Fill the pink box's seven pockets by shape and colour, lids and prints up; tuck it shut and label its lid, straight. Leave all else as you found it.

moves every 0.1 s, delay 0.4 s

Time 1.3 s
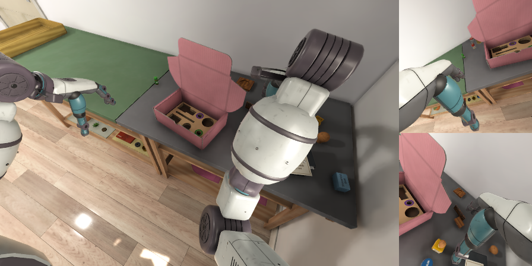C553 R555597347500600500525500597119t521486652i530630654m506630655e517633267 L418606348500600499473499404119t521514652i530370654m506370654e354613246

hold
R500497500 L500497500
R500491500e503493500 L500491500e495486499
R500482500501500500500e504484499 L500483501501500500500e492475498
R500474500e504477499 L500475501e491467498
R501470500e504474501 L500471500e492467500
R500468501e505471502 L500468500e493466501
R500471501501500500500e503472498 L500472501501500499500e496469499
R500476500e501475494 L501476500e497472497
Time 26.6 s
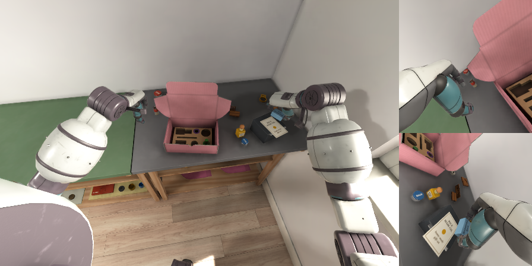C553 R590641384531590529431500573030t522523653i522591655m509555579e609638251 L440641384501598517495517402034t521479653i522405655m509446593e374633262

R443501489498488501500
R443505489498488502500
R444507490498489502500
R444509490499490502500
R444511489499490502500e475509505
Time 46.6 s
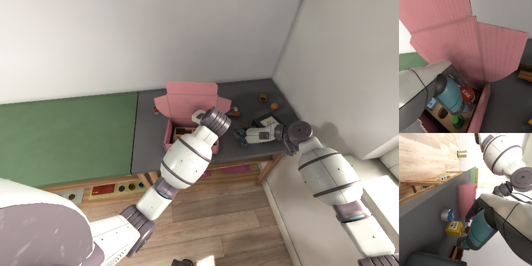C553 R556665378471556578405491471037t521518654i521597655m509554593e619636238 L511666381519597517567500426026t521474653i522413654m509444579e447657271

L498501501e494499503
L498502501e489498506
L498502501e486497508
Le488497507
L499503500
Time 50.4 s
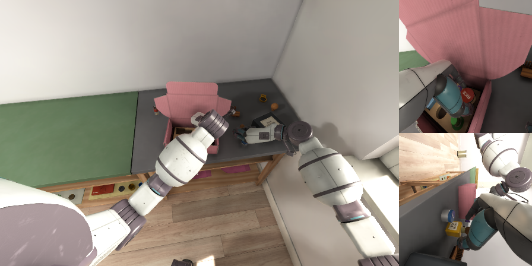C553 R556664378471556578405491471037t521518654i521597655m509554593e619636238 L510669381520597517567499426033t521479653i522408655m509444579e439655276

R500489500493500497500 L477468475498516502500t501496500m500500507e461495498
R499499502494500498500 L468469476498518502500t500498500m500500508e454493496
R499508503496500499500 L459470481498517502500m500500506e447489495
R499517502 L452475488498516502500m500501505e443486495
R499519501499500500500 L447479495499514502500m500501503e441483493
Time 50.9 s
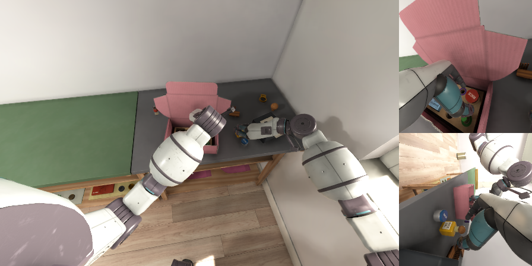C553 R556658378472561574405491471037t521518654i521597655m509554593e622632241 L508659376520597515559500419036t521482654i522407655m509445582e433654276

R500515501 L444482501500513502500e441480492
R500508500 L443483505501511503500m500500501e442477490
L443485508502510504500e444474489
L443486510503510504500e446472488
L444487513503511505500e448470488
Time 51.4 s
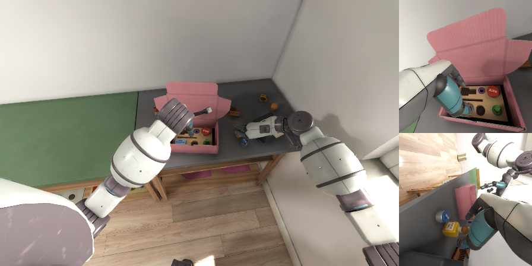C553 R556662378473567570405491471037t521518654i521597655m509554593e622632244 L487646368519598508535500406034t521480654i522405655m509446592e408648274

L447487517504511506500e451467490
L452487521506511508500
L461493522506511509500
L472499520506510509500
L483504515505508507500
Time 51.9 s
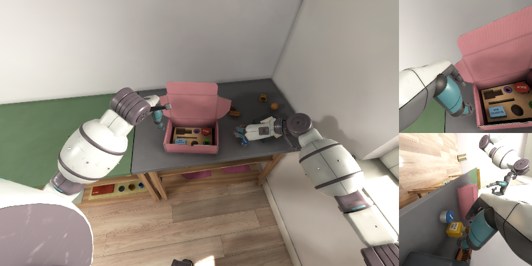C553 R556664378473567569405491471037t521518654i521597655m509554593e621632243 L459639372514599508516506401034t521480654i522405655m509446593e380635269

L491511510503505505500
L495516505
L498516502
L500511500
hold
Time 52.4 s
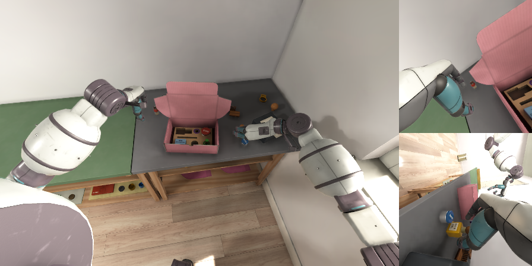C553 R556664378473567570405491472037t521518654i521597655m509554593e621632244 L441636383503599516497516401034t521480654i522405655m509446593e364622267

L500500500
hold
R500501500
R501506500
R501512501500501500500t500501500i500499500
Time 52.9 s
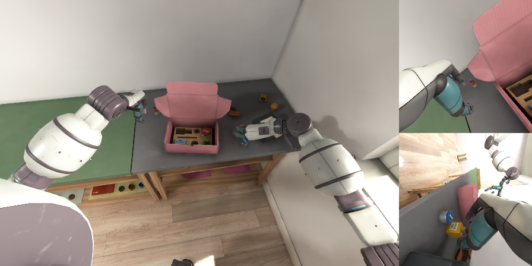C553 R556664378473567570405491472037t521518654i521597655m509554593e621632244 L440641384501599517495517402034t521480654i522405655m509446593e364623265

R501516501t500505500i500495500
R501516501t500508500i501492500
R501510501t500510499i501490500
R500505500t500504500i500495500
R500500500t500504500i500495500
Rt500503500i500496500
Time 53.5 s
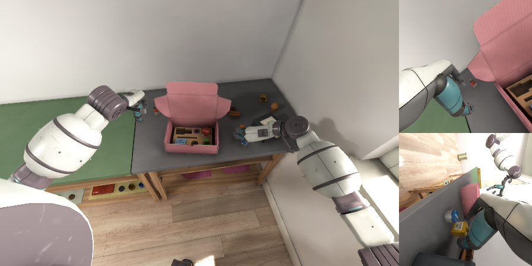C553 R556669379474567570404491472033t521521654i521594655m509554593e620633243 L440641384501599517495517402034t521480654i522405655m509446593e364623265

Rt500504500i500495500
Rt500505500i500498500
Rt500502499i500497499
Rt501505499i501494499m500500497
Rt501508498i502490498m500499496
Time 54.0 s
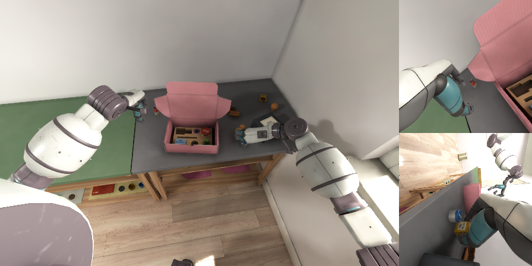C553 R556671379474567570404491472020t521529653i522585655m509554593e619634243 L440641384501599517495517402034t521480654i522405655m509446593e364623265

Rt501509498i501491498
Rt501511498i501491498m500500496
Rm500500496
Rm500500496
Rm500500496
hold
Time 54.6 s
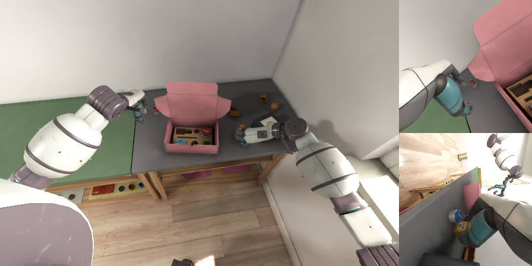C553 R556671379474567570404491472018t521530653i523584655m509554590e619634243 L440641384501599517495517402034t521480654i522405655m509446593e364623265

R500497500499501501500m500500496
R500489500498501502500
R499480498497503503500m500501497
R497474496495506505500
R493472492493509507500
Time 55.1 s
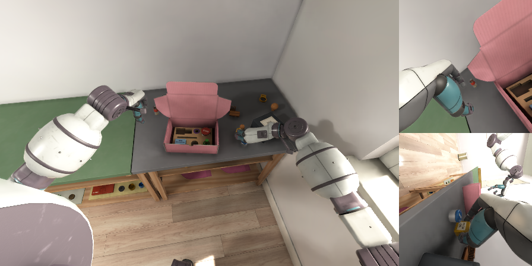C553 R556671379474567570404491472018t522530653i523584655m509554583e619634243 L440641384501599517495517402034t521480654i522405655m509446593e364623265

R490470489491511509500m500501499
R487469485489512510500
R485471483489513511500
R484471481489513511500
R482472481489513511500
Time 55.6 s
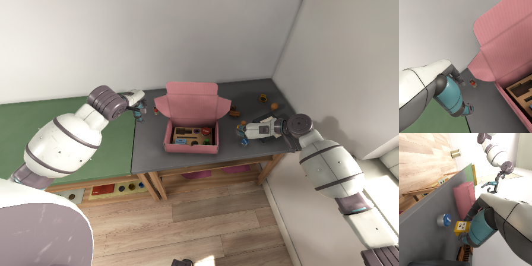C553 R555662377475570567403483481018t522530653i523584655m509555580e621633242 L440641384501599517495517402034t521480654i522405655m509446593e364623265

R481472481489514511500
R479474481489514511500
R478475481490514512500
R475476480490513512500
R472478480490513512500
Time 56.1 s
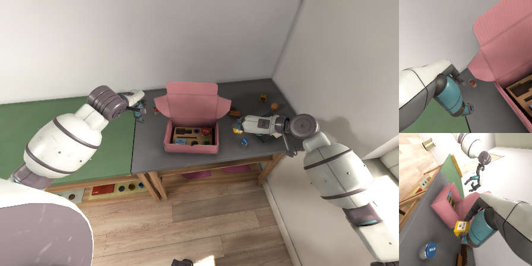C553 R548647369475577559407465507019t522530653i523584655m509556579e624633235 L440641384501599517495517402034t521480654i522405655m509446593e364623265

R469480482489513511500
R465484484489513512500
R462489487489513512500
R460494491490513512500e447531495
R459501497490513512500
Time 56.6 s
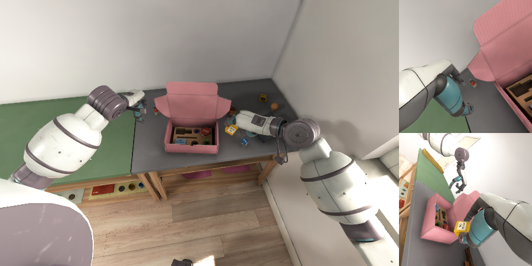C553 R536635359472582550420451536019t522530653i523584655m509556579e620637229 L440641384501599517495517402034t521480654i522405655m509446593e364623265

R458508504489513512500
R459514513489512513500
R462520521489512513500e444516504
R465527527489512513500e465507510
R468529531489512512500e485500518
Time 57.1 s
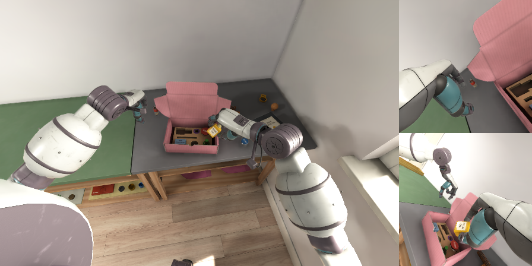C553 R516631353465584541442446561019t522530653i523584655m509556579e597650227 L439641384501599517495517402034t521480654i522405655m509446593e364623265

R471532534489511512500e496496523
R474533534489511512500e498495525
R476533534489511513500e498494525
R479531532489512512500e496495524
R483529528489512512500e491497519
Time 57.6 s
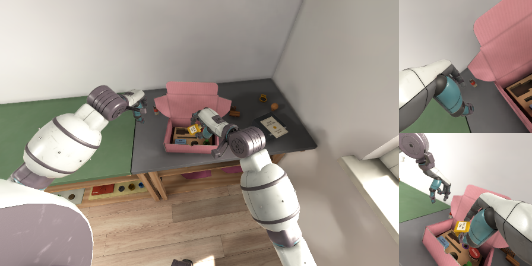C553 R497641363454582532469451581019t522530653i523584655m509556579e576657231 L440641384501599517495517402034t521480654i522405655m509446593e364623265

R488526522489512511500e483501510
R492521516490511511500e483502504
R495516510492509509500e486502501
R499514506494507506500e489502498
R500510503496505503500e490502496
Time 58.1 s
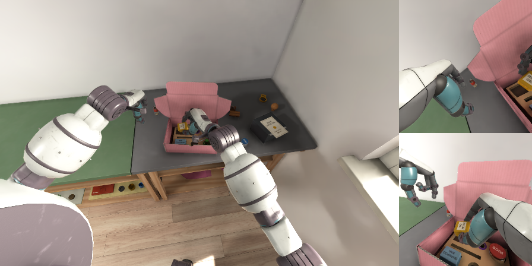C553 R485656379442577526495464593019t522530653i523584655m509556579e573654244 L439641384501599517495517402034t521480654i522405655m509446593e364623265

hold
R500502500500501500500
hold
hold
R499501499500500501500
